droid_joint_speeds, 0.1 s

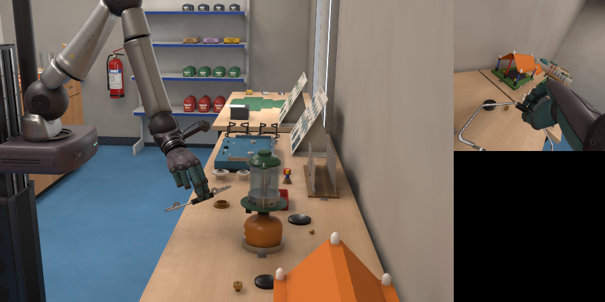R joints -7 40 -12 123 64 -45 2, 513 -166 197, 37 -25 -90, 31 -88 37, 9, tips 15 32 125, 23 56 126, 7 57 125, -10 43 56, -22 42 50. Torso joints 763. Base. Camera 679 -1325 632, -9 96 -27, 100 9 0

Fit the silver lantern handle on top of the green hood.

[-0.18, 0.10, 0.01, 0.26, -0.56, -0.74, 0.57, 1.00, 0.000, 0.000, 0.000, 0.000, 0.000, 0.000, 0.000, 0.000, 0.000, 0.000, 0.000, 0.000, 0.000, 0.000, 0.000, 0.000, 0.000, 0.000, 0.00]
